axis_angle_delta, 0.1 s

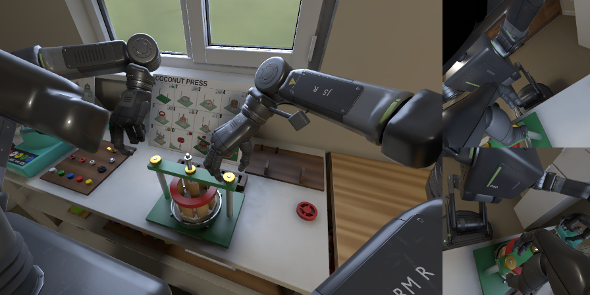R 427 -115 941, -1 1 -100, -65 76 1, 42, tips 12 19 124, 25 76 125, 6 76 125, -10 43 59, -22 41 54. L 413 145 971, -3 2 -100, 100 3 -3, 40, tips 15 -19 124, 24 -74 126, 6 -74 125, -10 -40 66, -22 -39 59. Base. Camera 112 -221 1288, 71 29 -64, 35 -94 -4

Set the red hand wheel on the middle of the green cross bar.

right position: -0.4 -1.5 -0.2; rotation: -0.03 -0.05 1.00 11.5; gripper: 7.1; thumb: 0.2 -1.7 0.0; index: -0.1 1.6 0.0; middle: 0.0 1.8 0.0; ring: 0.0 -0.2 0.5; little: 0.1 -0.1 0.4
left position: -0.2 3.4 0.5; rotation: 0.01 -0.03 1.00 16.0; thumb: 0.0 0.0 0.0; index: 0.0 -0.1 0.0; middle: 0.1 -0.1 0.0; ring: -0.1 0.0 -0.1; little: 0.0 0.0 0.0
base: 0.0 0.0 0.0
